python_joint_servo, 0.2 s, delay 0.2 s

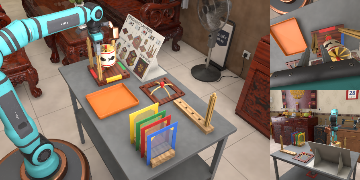R joints -1 -10 105 0 85 24, 554 10 226, 0 0 -100, 38 92 0, 34. Base. Camera -209 -936 918, 58 51 -63, 65 -76 -1
arm.servo_j([-0.022, -0.175, 1.832, -0.003, 1.482, 0.413])
arm.gripper.move(0.034)
base.move(0.000, 0.000, 0.000)

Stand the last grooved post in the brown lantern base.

arm.servo_j([0.023, -0.165, 1.722, -0.002, 1.584, 0.368])
